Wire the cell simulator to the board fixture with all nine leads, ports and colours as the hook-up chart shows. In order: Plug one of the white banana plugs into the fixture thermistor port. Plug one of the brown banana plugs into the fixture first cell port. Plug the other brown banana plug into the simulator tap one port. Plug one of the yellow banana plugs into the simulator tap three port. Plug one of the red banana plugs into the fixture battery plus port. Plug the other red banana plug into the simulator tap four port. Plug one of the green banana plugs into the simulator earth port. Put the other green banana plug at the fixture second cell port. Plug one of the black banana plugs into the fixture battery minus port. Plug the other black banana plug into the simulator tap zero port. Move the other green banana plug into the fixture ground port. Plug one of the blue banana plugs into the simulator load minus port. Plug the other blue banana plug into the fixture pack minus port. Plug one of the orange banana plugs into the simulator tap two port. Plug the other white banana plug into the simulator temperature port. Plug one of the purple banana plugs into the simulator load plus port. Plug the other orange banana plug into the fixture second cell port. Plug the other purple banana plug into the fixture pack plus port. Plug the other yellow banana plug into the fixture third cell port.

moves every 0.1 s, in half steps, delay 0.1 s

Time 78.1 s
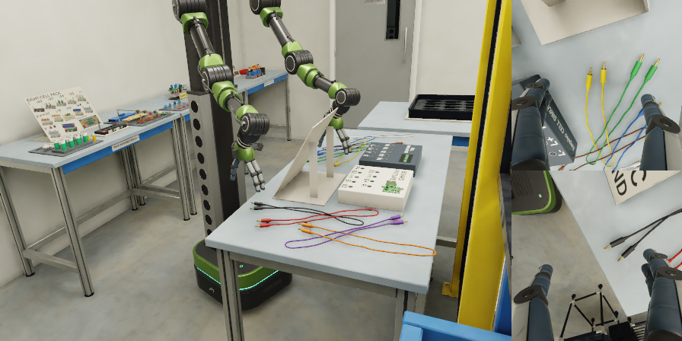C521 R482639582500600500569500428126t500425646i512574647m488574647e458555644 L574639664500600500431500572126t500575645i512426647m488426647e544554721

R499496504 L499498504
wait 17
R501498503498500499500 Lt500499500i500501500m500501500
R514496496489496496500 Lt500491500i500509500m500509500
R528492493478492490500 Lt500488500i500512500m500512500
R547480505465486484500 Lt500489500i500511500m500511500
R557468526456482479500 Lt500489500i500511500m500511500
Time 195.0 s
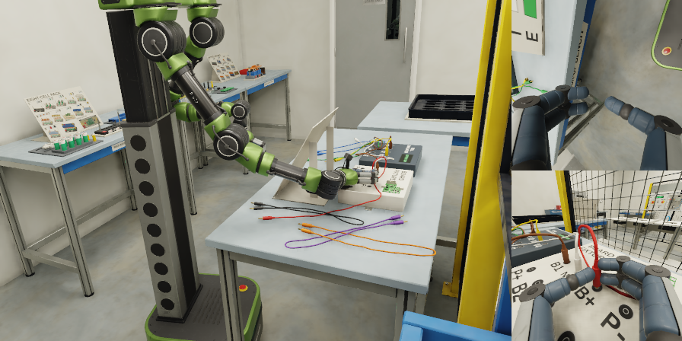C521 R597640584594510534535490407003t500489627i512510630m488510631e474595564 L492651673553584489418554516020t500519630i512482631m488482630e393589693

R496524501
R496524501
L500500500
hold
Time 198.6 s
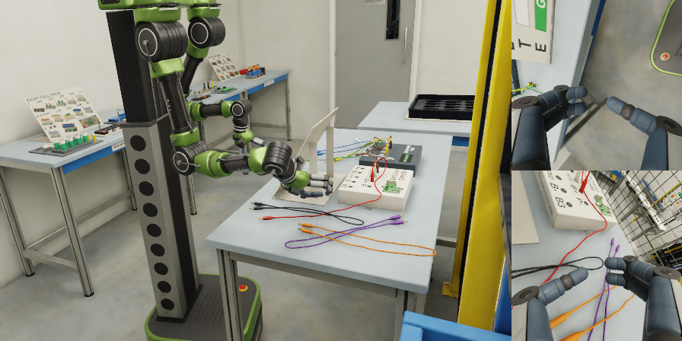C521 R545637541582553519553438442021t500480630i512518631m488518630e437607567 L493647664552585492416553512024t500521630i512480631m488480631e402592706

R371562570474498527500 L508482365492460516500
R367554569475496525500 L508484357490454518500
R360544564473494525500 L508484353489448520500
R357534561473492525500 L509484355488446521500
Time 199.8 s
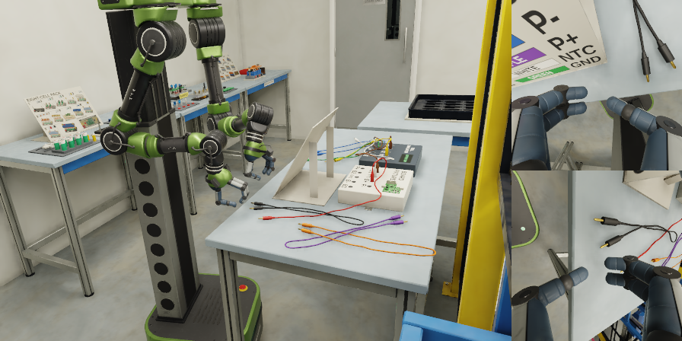C521 R474652565555583491581445481021t500480630i512518631m488518630e374590585 L498641593519598511431521430024t500521630i512480631m488480631e456607670

R493498502497500501500 L517504356487446519500
L518510354488450517500
L515516362489458513500
L513522375492466512500
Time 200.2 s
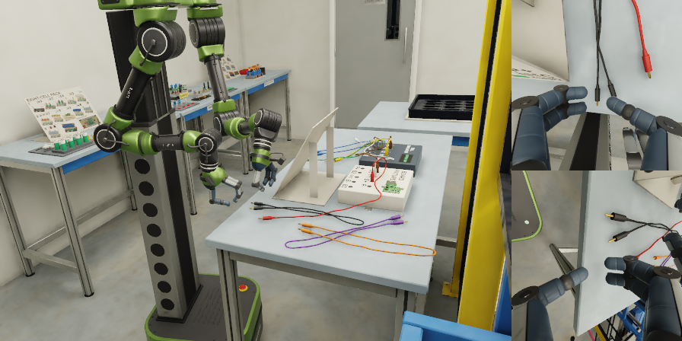C521 R471651565553584489582446483021t500480630i512518631m488518630e371588583 L499642568503600509456510411024t500521630i512480631m488480631e465602653

L511528406494476506500
L509532437495486503500
L506526470496492501500
hold
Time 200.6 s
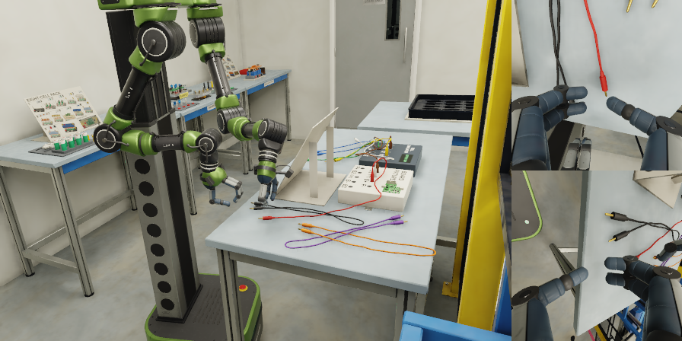C521 R471651565553584489582446483021t500480630i512518631m488518630e371588583 L501647550496600507470505405024t500521630i512480631m488480631e469596640

hold
hold
hold
hold
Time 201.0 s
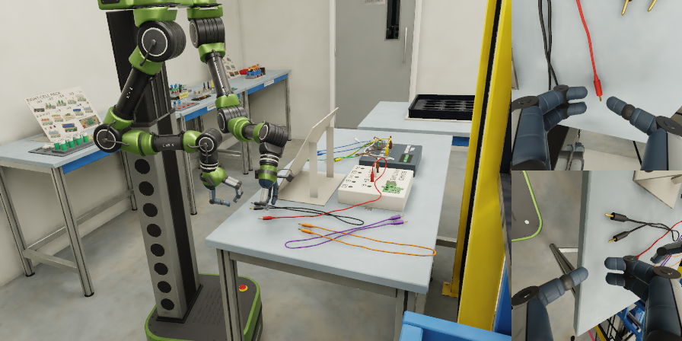C521 R471651565553584489582446483021t500480630i512518631m488518630e371588583 L501648548496600505472504404024t500521630i512480631m488480631e470595639

hold
L501498504
R499500504 L503498505
hold
hold
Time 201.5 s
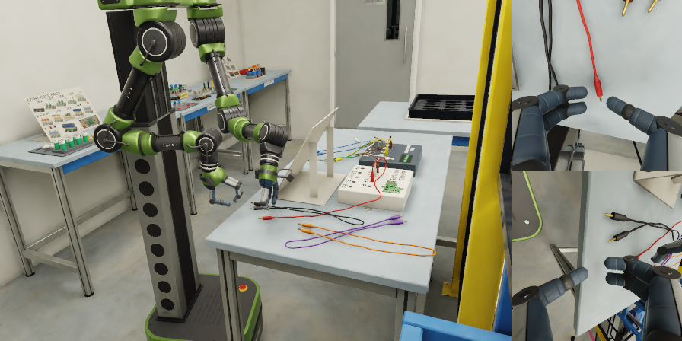C521 R471651565553584489582446483021t500480630i512518631m488518630e371588583 L501648548496600505472504404024t500521630i512480631m488480631e470595640

hold
L497518503
L495538503500502500500
L495550503
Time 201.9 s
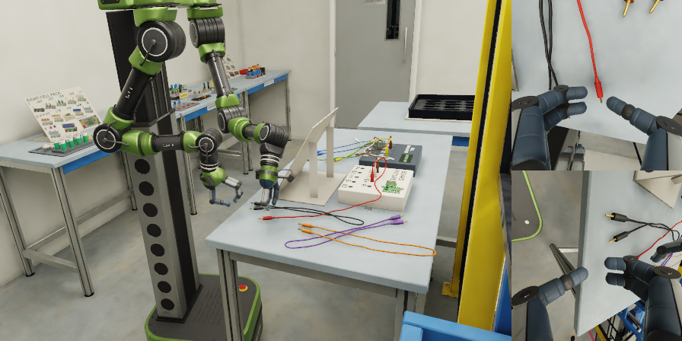C521 R471651565553584489582446483021t500480630i512518631m488518630e371588583 L502650549496600505472504404024t500521630i512480631m488480631e470595640

L496548501
L497538501
L497530501498500499500
L497524501
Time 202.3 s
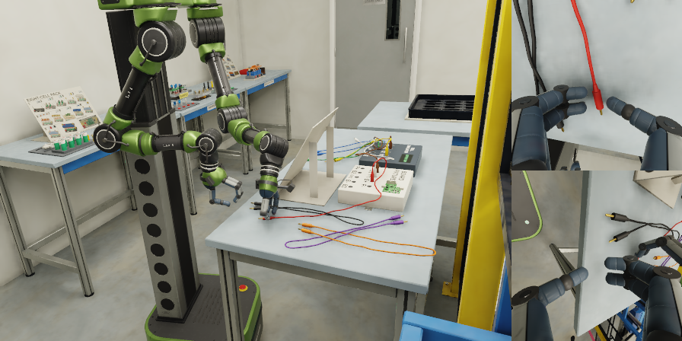C521 R471651565553584489582446483021t500480630i512518631m488518630e371588583 L501658548496600505471504404024t500521630i512480631m488480631e470595639

L499520502
L499512502
hold
Lt500502501
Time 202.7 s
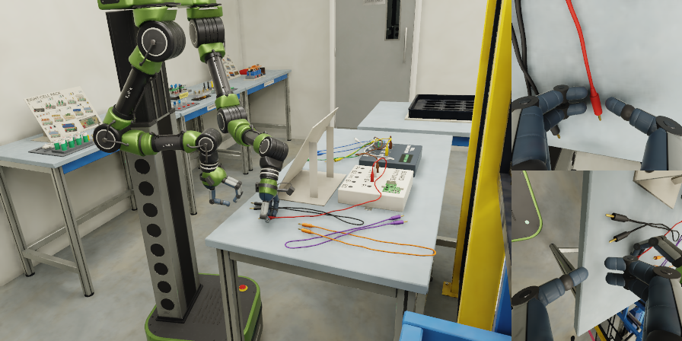C521 R471651565553584489582446483021t500480630i512518631m488518630e371588583 L501660548496600504471503404023t500520628i512480631m488480631e470595639

Lt500503502
L500508506
Lt500499502i500504500m500504500
Lt500497502i500505500m500505500
Li500505500m500505500
Lt500497501i500505500m500505500
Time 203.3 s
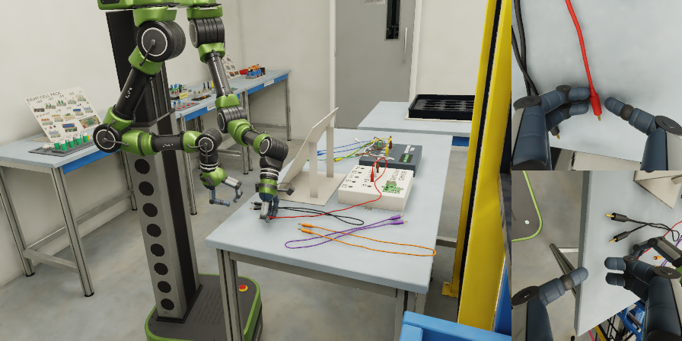C521 R471651565553584489582446483021t500480630i512518631m488518630e371588583 L501660548496600504471502404017t500518628i512483631m488483631e470595639

Lt500497501i500505500m500505500
Lt500497501i500505500m500505500
Lt500497501i500505500m500505500
Lt500502502i500499500m500505500
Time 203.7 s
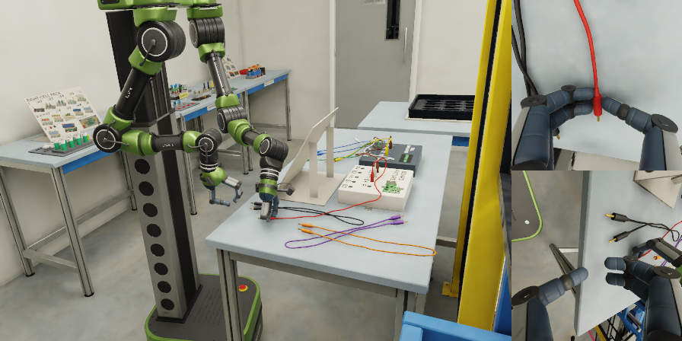C521 R471651565553584489582446483021t500480630i512518631m488518630e371588583 L501660548496600504471503404008t500514628i512488631m488489631e470595639

Lt500501501i500501500m500501500
Lt500498499i500503498m500502498
Lt500494497i500506497m500504497
Lt500492496i500507496m500506496
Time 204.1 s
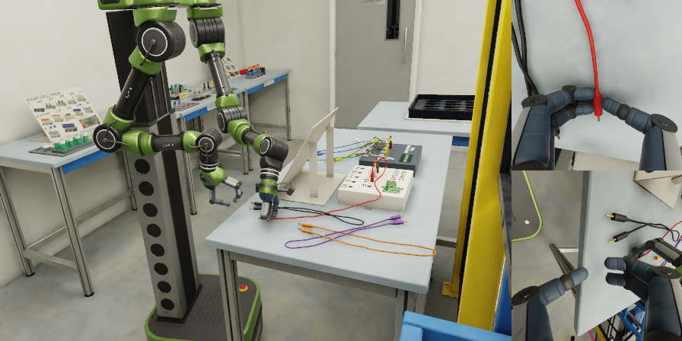C521 R471651565553584489582446483021t500480630i512518631m488518630e371588583 L501661548496600504471503404007t500514628i512489630m488490630e470595639

Lt500493497i500506497
hold
hold
L495480496502502501500
L492452485503504499500
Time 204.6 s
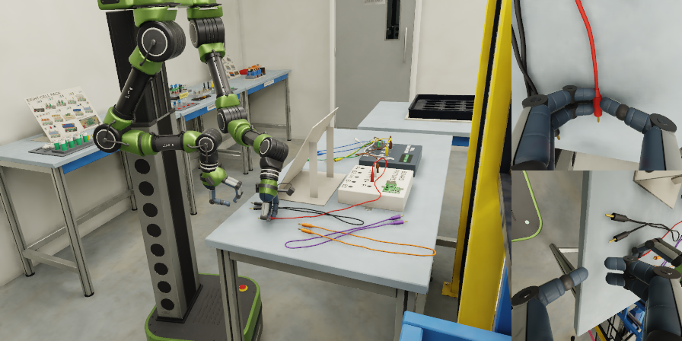C521 R471651565553584489582446483021t500480630i512518631m488518630e371588583 L501661548496600504471503404005t500512627i512490630m488491630e470595639

L502416463504510495500
L519398450506518487500
L547394438506524481500
L569400433506526477500
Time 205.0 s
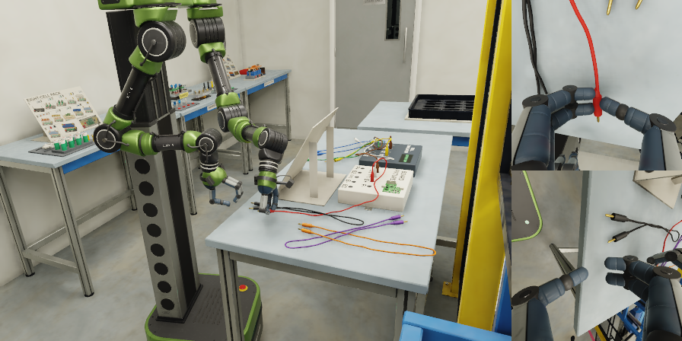C521 R471651565553584489582446483021t500480630i512518631m488518630e371588583 L502650543499600507466506406005t500512627i512490630m488491630e471592634

L589408431505526474500
L599414432501526473500
L604418436497524472500
L603420438491520470500
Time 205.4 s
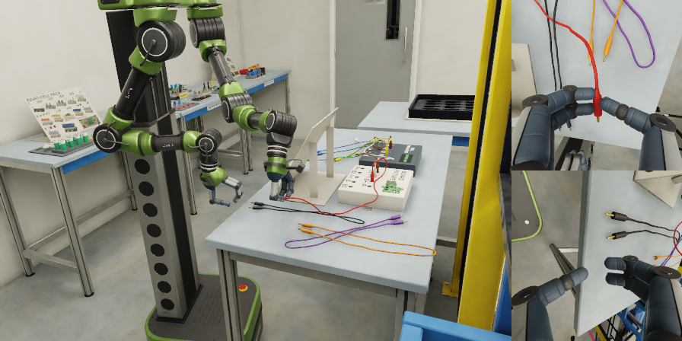C521 R471651565553584489582446483021t500480630i512518631m488518630e371588583 L516634531515598509453515413005t500512627i512490630m488491630e478578620

L607420441488514466500
L607420446484510465500
L611420453480506466500
L614422463477504467500
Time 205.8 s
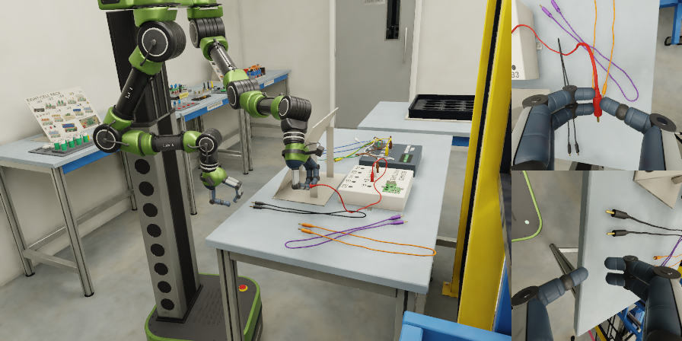C521 R471651565553584489582446483021t500480630i512518631m488518630e371588583 L535620520534594501448519417005t500512627i512490630m488491630e485564611

L621424480473502468500
L621424497472500469500
L621430522472498469500
L619432542472498471500
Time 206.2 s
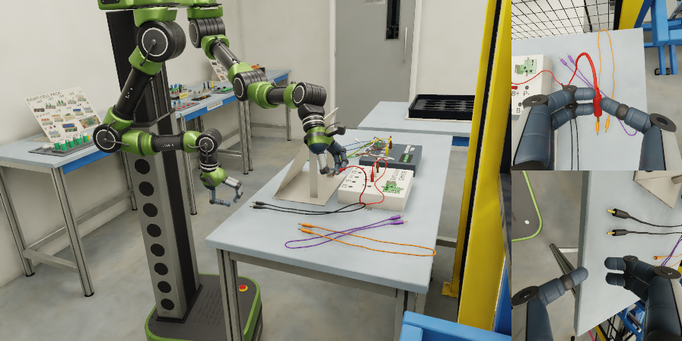C521 R471651565553584489582446483021t500480630i512518631m488518630e371588583 L556607515551585488450517415005t500512627i512490630m488491630e492559611

L616440563471500473500
L615446579470502475500
L608454594470504477500
L603462602471506480500
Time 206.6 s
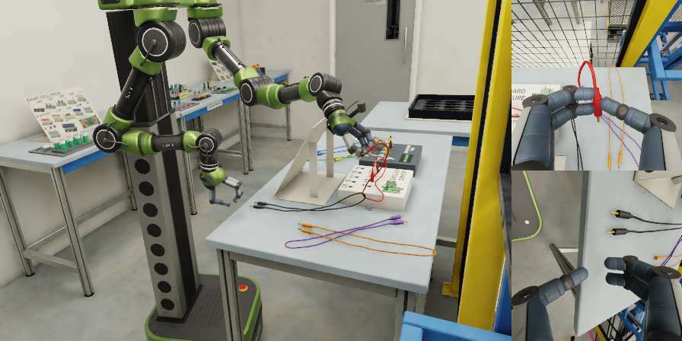C521 R471651565553584489582446483021t500480630i512518631m488518630e371588583 L577596523563573474453510412005t500512627i512490630m488491630e497566620

L597468611470508483500
L594474616471510486500
L590480621474512489500
L587486624477514492500
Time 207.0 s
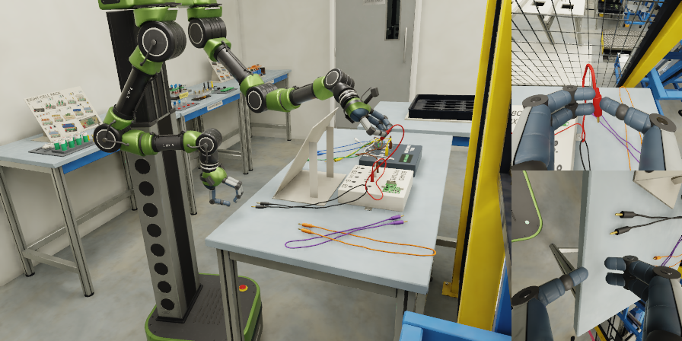C521 R471651565553584489582446483021t500480630i512518631m488518630e371588583 L595590541569560460449500414005t500512627i512490630m488491630e502576635

L583494628482516496500
L581504629487518500500
L576512631490516499500
L571516632491514497500
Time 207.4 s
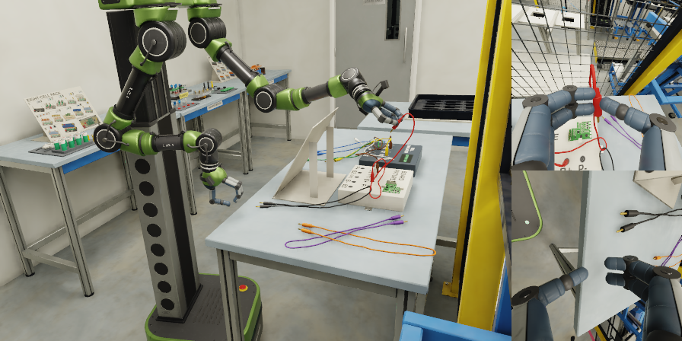C521 R471651565553584489582446483021t500480630i512518631m488518630e371588583 L610589562566553447442492419005t500512627i512490630m488491630e509578648

L564526634492510491500
L561532633494504485500
L552542632494498479500
L544550631494490475500
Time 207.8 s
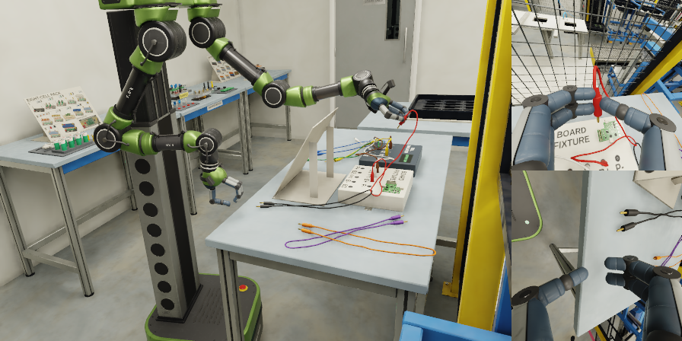C521 R471651565553584489582446483021t500480630i512518631m488518630e371588583 L622593585565547440436491424005t500512627i512490630m488491630e515576659

L533558632495482471500
L524564629496476467500
L509568623498470463500
L496572619498466463500
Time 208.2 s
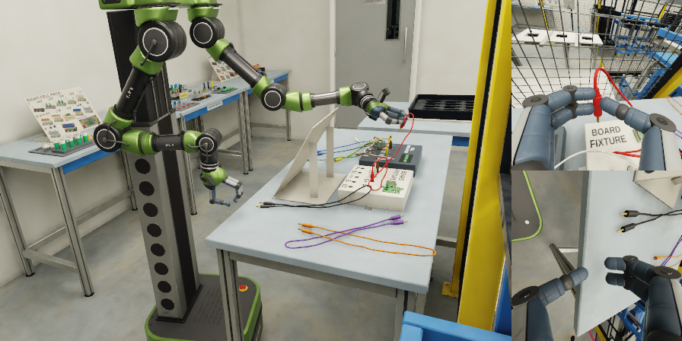C521 R471651565553584489582446483021t500480630i512518631m488518630e371588583 L629602608576534445442499419005t500512627i512490630m488491630e512582669

L482580610498462463500
L473586599497462465500
L472596577496464469500
L477600556498470476500
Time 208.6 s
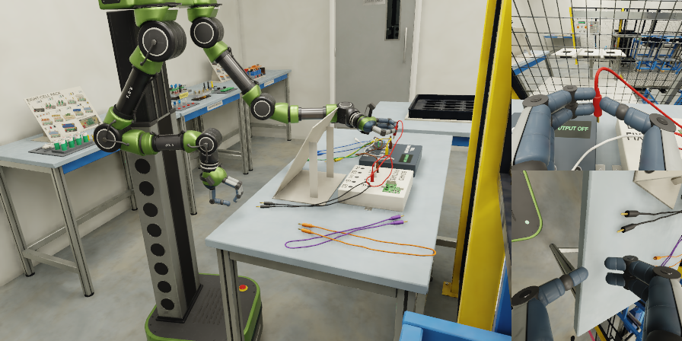C521 R471651565553584489582446483021t500480630i512518631m488518630e371588583 L628615628591515462460508409005t500512627i512490630m488491630e499593675

L487592532499480485500
L495574513499488491500
L499544504
hold
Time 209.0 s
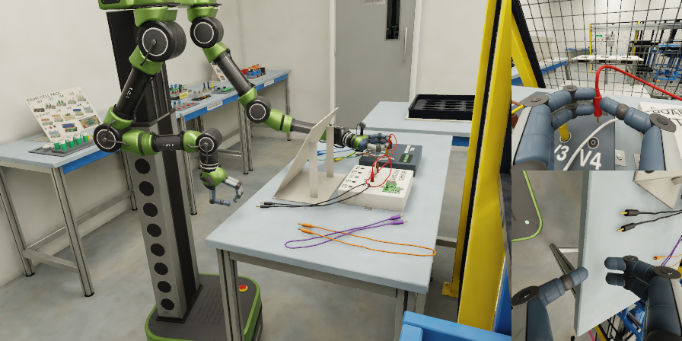C521 R471651565553584489582446483021t500480630i512518631m488518630e371588583 L626631635597504475474510404005t500512627i512490630m488491630e497595676

hold
hold
hold
L498498499
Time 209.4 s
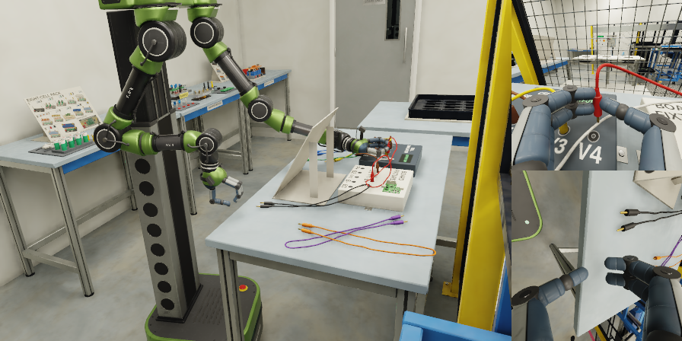C521 R471651565553584489582446483021t500480630i512518631m488518630e371588583 L626634635597503476475510404005t500512627i512490630m488491630e498594676

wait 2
L497498497
hold
L496498499
hold
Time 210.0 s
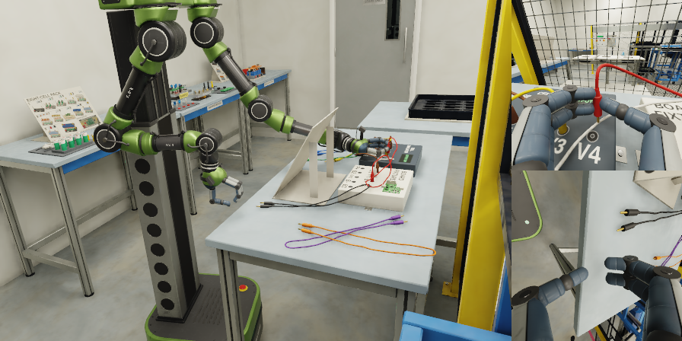C521 R471651565553584489582446483021t500480630i512518631m488518630e371588583 L625634635597503475475510404005t500512627i512490630m488491630e498594675

hold
L487504508503496499500t500491495i500508496m500508496
L478510516503492497500t500490494i500509495m500509495
L476514521
L488510523t500490494
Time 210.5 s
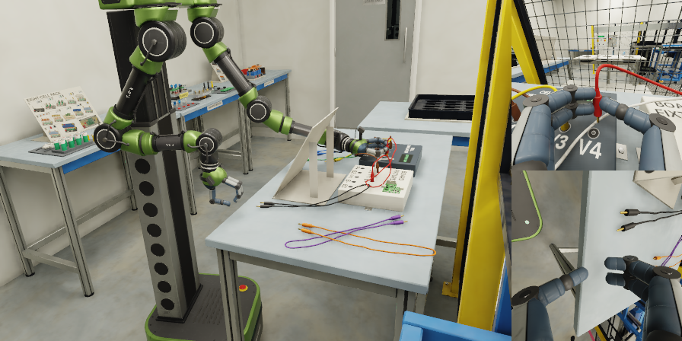C521 R471651565553584489582446483021t500480630i512518631m488518630e371588583 L624635636597503477477511403004t500512627i512490630m488491630e495595676

L500506532i500509495
L507502534
L505498510
L498494480
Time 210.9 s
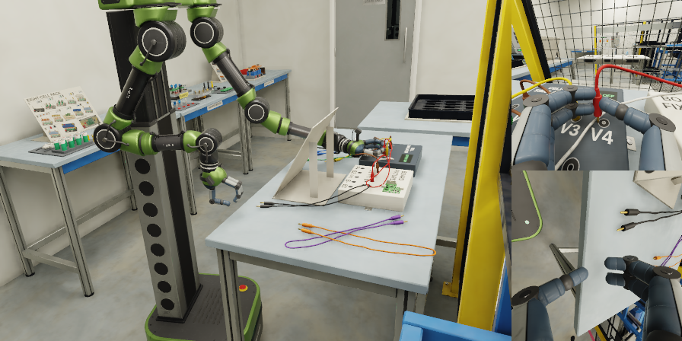C521 R471651565553584489582446483021t500480630i512518631m488518630e371588583 L623636641598502479479512403004t500511627i512490630m488491630e495596677

L494492468
hold
hold
hold
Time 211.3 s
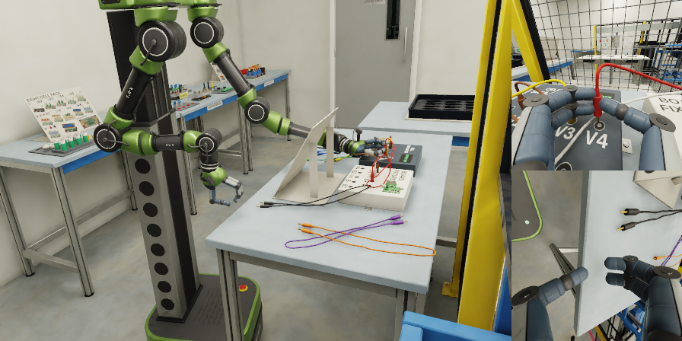C521 R471651565553584489582446483021t500480630i512518631m488518630e371588583 L623636638598502479479512403004t500511627i512490630m488491630e494596676

hold
L500502500502504501500
L500506500502508501500
L500510500
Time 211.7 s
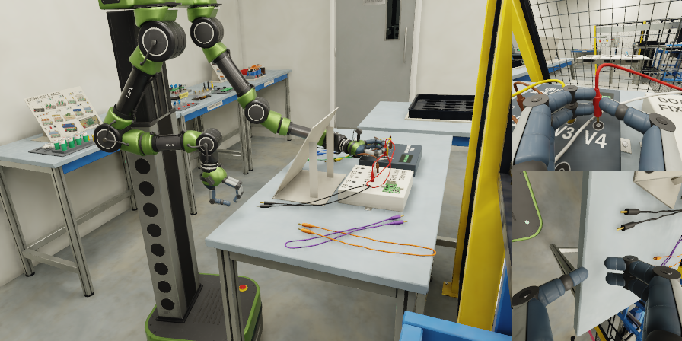C521 R471651565553584489582446483021t500480630i512518631m488518630e371588583 L623636638598502478478512403004t500511627i512490630m488491630e495596676

L500510500
L499512502
L499510502
L497508501
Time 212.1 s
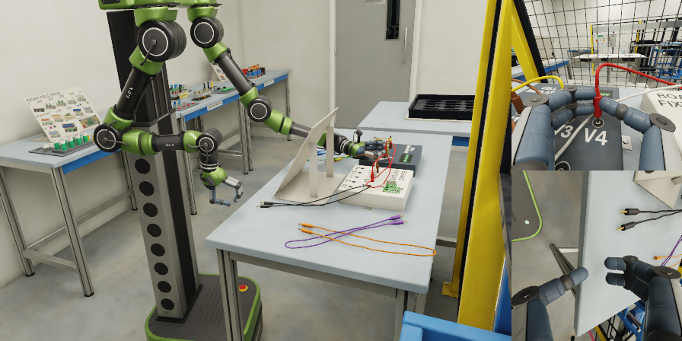C521 R471651565553584489582446483021t500480630i512518631m488518630e371588583 L623638637597503475475513404004t500511627i512490630m488491630e497594676

hold
hold
hold
L496502501503500510500t500488493i500511494m500511494
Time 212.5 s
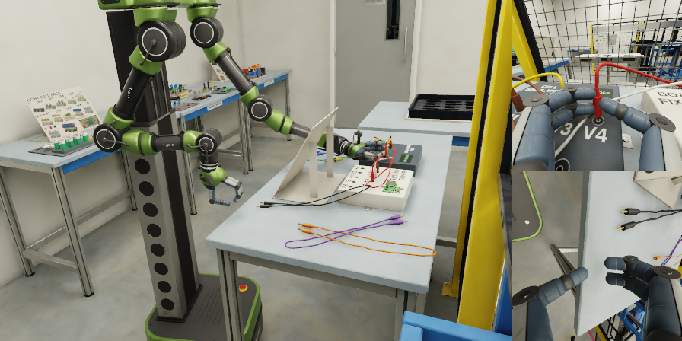C521 R471651565553584489582446483021t500480630i512518631m488518630e371588583 L623639638597503476475513404004t500511627i512490630m488491630e498594676

L493504502506500515500
L492508504506500515500i500512493
L492512504
L495516503
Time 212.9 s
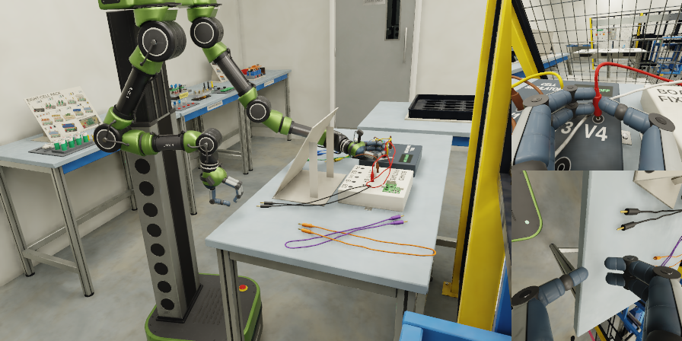C521 R471651565553584489582446483021t500480630i512518631m488518630e371588583 L623639638597509476474513404003t500511627i512490630m488491630e496595677

L497518501
L497522501
L495526503
L495526503
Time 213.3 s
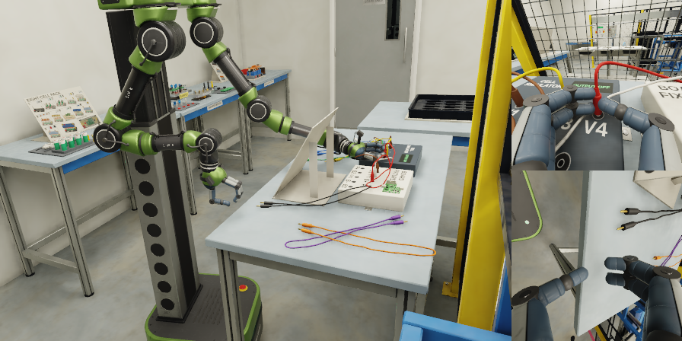C521 R471651565553584489582446483021t500480630i512518631m488518630e371588583 L623641638596510475474513404003t500510626i512490630m488491630e497594676

hold
hold
hold
L497510501
L497502501
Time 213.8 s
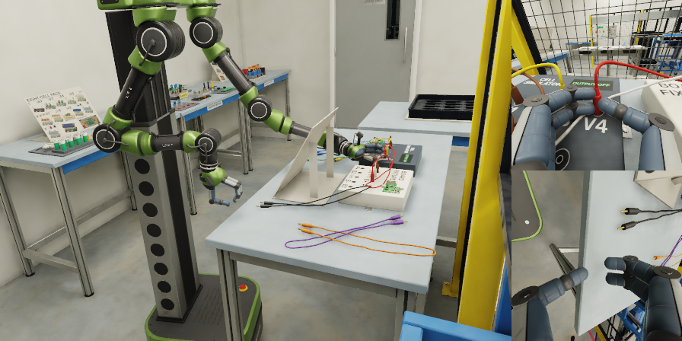C521 R470651565553584489582446483021t500480630i512518631m488518630e371588583 L623642638596510476474513404003t500510626i512490630m488491631e498594676

L497498501
L497496501
hold
hold
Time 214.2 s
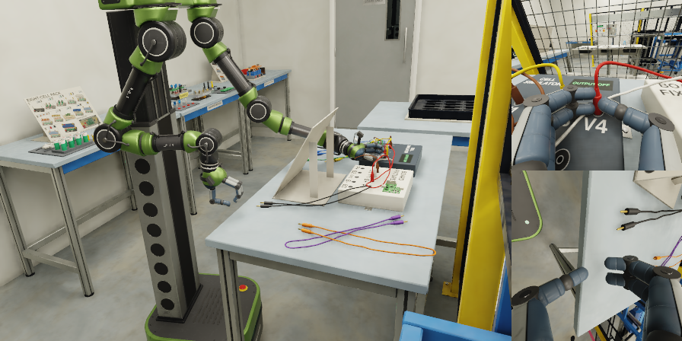C521 R471651565553584489582446483021t500480630i512518631m488518630e371588583 L623642638596511476474513404002t500510626i512490630m488491631e496595676

hold
L497500501t500490494i500511494m500510493
L497502501t500497498i500503497m500502496
Lt500506502i500495499m500494499
L495500503t500509503i500492500m500491500
L481492506t500509503i500492501m500490501
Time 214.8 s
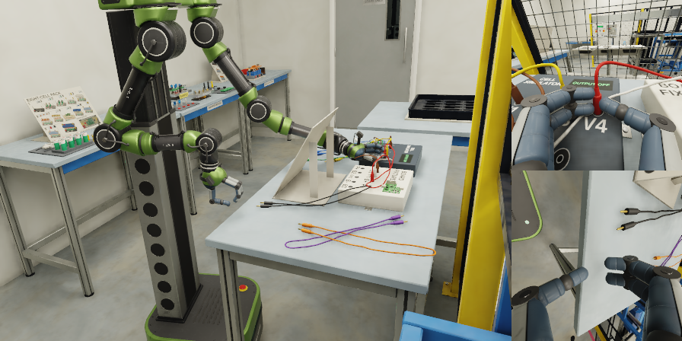C521 R471651565553584489582446483021t500480630i512518631m488518630e371588583 L622642638596511476474513404007t500513627i512488629m488489629e497595676

L465478509m500493501
L451450515496502505500t500502501i500498501m500497501
L447422518494506513500m500500501
L452398522490508522500t500499500m500501500
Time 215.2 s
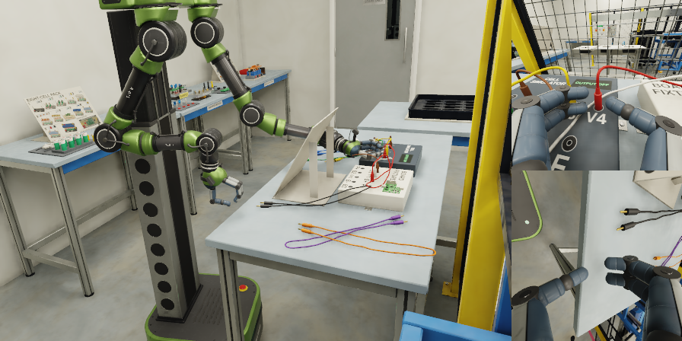C521 R471651565553584489582446483021t500480630i512518631m488518630e371588583 L617637640596512475473512404022t500520630i512482631m488481631e489599678

L457386528488510530500
L456384536487512538500
L451388545488512547500
L441400556492510554500
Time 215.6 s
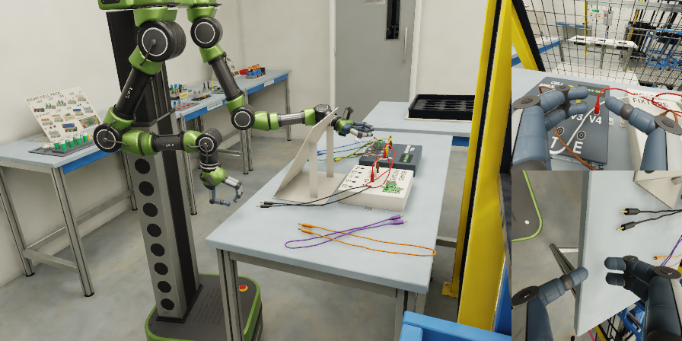C521 R471651565553584489582446483021t500480630i512518631m488518630e371588583 L609618644590528468466499406021t500519630i512482631m488482631e479603681

L434412564497506560500
L426436574502502564500
L423464577503498566500
L423498577506494570500
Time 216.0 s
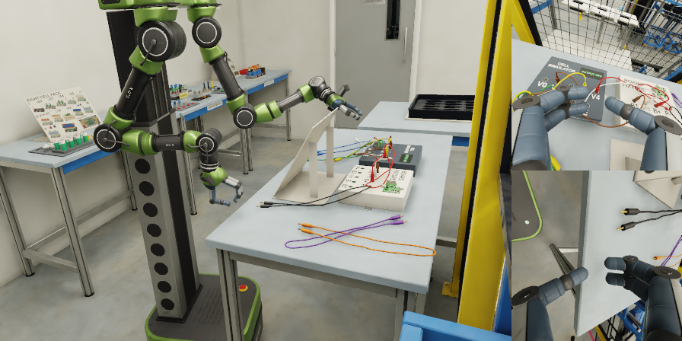C521 R471651565553584489582446483021t500480630i512518631m488518630e371588583 L597605655574557464466485407021t500519630i512482631m488482631e479603684

L429524573508490568500
L436548565512484570500
L445566557515480568500
L452580547518476565500
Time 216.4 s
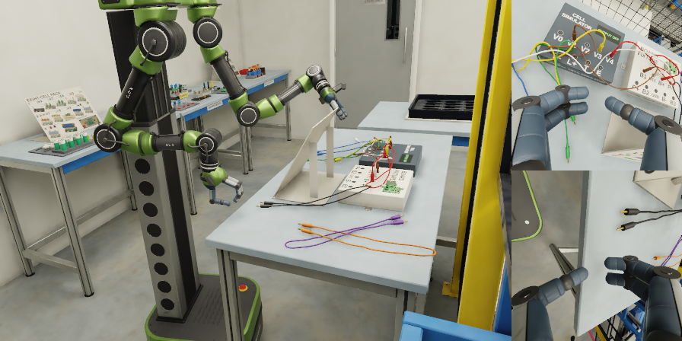C521 R471651565553584489582446483021t500480630i512518631m488518630e371588583 L585611668548583472481479404021t500519630i512482631m488482631e482602687

L461592542519472561500
L466602533520470560500
L474608527519468555500
L481606519518470546500
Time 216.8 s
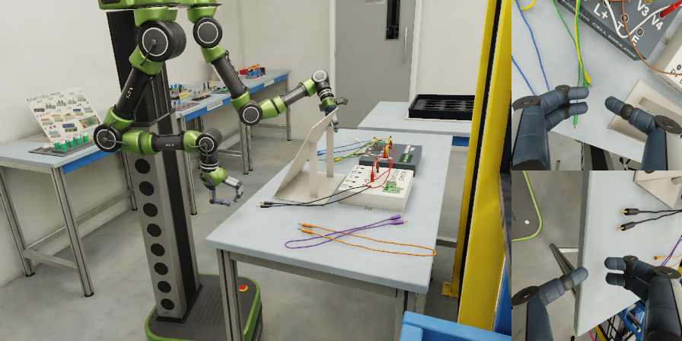C521 R471651565553584489582446483021t500480630i512518631m488518630e371588583 L577628675517598487504487401021t500519630i512482631m488482631e485600687

L485600514515472537500
L489584507511480525500
L492564504508488513500
L497538501
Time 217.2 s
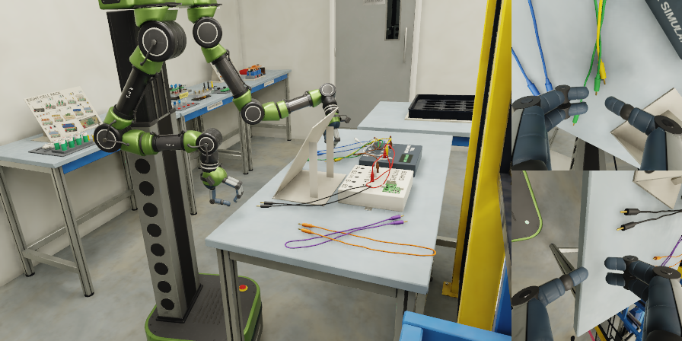C521 R471651565553584489582446483021t500480630i512518631m488518630e371588583 L575645678496600496521497402021t500519630i512482631m488482631e488599687

hold
L498504499
hold
hold
L487520494504498501500i500501500m500501500
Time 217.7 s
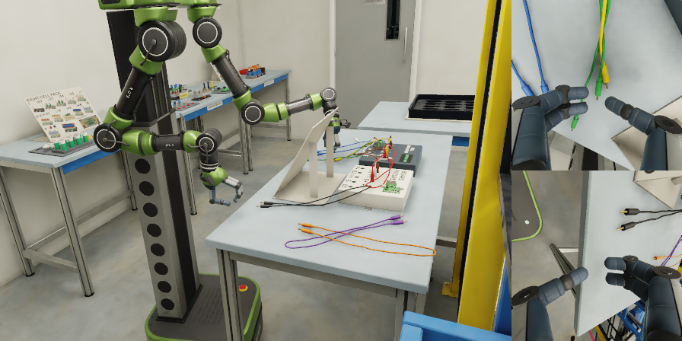C521 R471651565553584489582446483021t500480630i512518631m488518630e371588583 L574648678495600498522499402021t500519630i512482631m488482631e488599686

L475540487508498503500
L468552487508498503500
L474548489
L483538494
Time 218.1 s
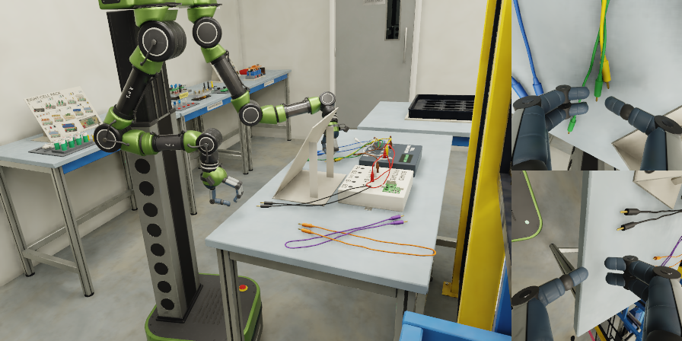C521 R471651565553584489582446483021t500480630i512518631m488518630e371588583 L572654677494600501523502403020t500519630i512482631m488482630e485601685

L491528497
L496516505
L501508511
L508502513
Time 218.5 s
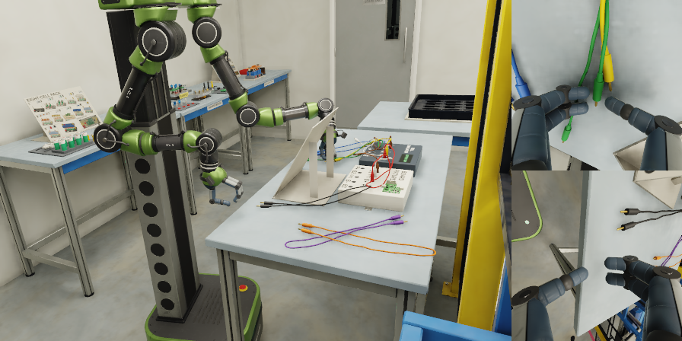C521 R471651565553584489582446483021t500480630i512518631m488518630e371588583 L570659676494600502523503403020t500519630i512482631m488483630e483601685

L514500513
L518500510
L519502506
L516506503
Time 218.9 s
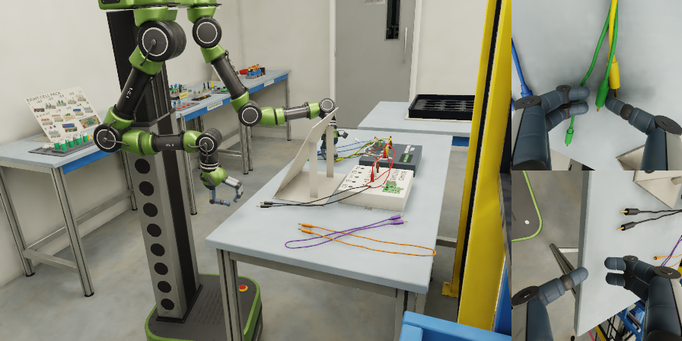C521 R471651565553584489582446483021t500480630i512518631m488518630e371588583 L572660678494600501523503403020t500519630i512483631m488483630e485600685

L509510503
L504512501
Lt500500501
Li500499501
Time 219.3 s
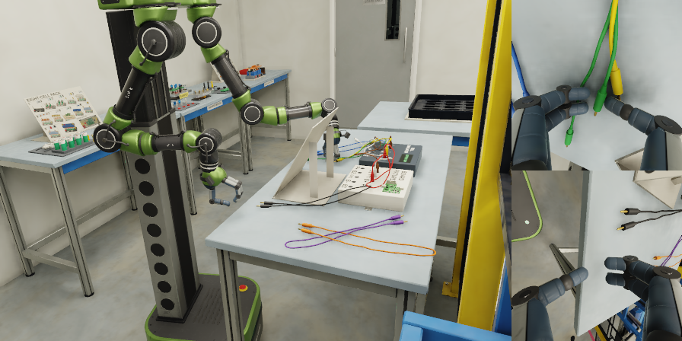C521 R471651565553584489582446483021t500480630i512518631m488518630e371588583 L574660679494600502523503403018t500518629i512483630m488483630e488599686

hold
hold
Lt500501502i500499502
Lt500502502
